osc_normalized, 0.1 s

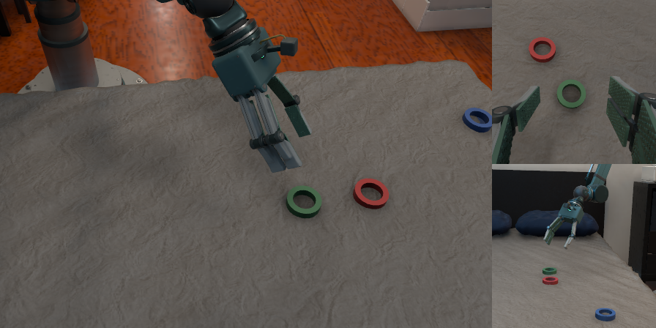R 891 526 142, 44 46 -77, 81 -57 12, 100. Camera 1438 286 745, -63 18 -75, 20 98 6

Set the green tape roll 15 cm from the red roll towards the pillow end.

done
